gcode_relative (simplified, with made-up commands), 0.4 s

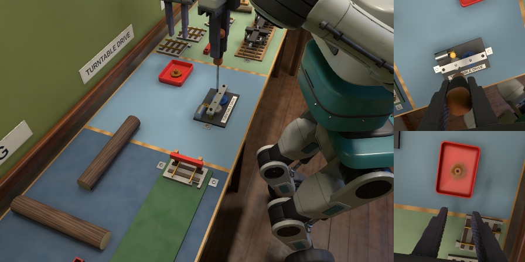R 499 -320 930, 0 0 -100, 92 -39 0, 40. L 380 -58 1021, 0 0 -100, -57 -82 0, 29. Base. Camera 450 640 1455, -1 -68 -73, -100 3 -2

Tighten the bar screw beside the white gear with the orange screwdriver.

T2 G91 G1 X9.9 Y22.0 Z1.2 A-0.1 B0.0 C47.2 S0.1
